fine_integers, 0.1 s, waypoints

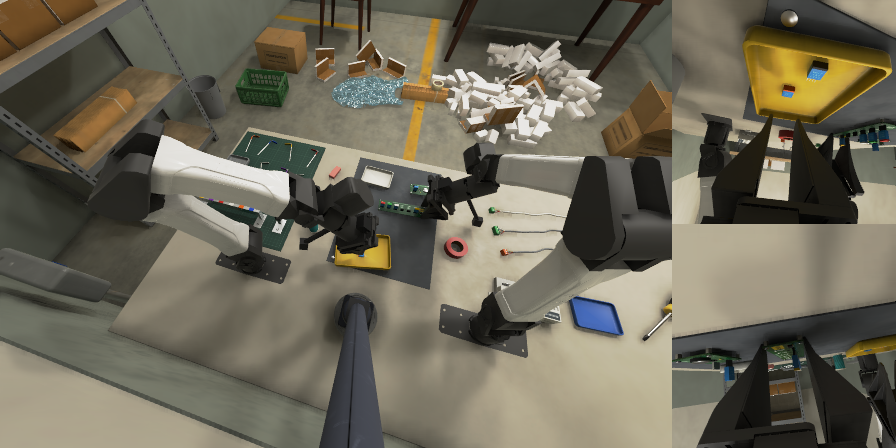R 348 -128 835, -5 70 -71, -100 -7 0, 39. L 159 31 872, 11 -64 -76, 99 17 0, 24. Camera -97 19 1448, 47 14 -87, 28 -96 0
34753,-12770,83532,-18358,17082,7553,3877,15902,3056,87227,16295,19378,-6027,2377

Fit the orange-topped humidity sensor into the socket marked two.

34704,-12728,83537,-18360,17048,7423,2889,15902,3056,86227,15869,19011,-6444,2377
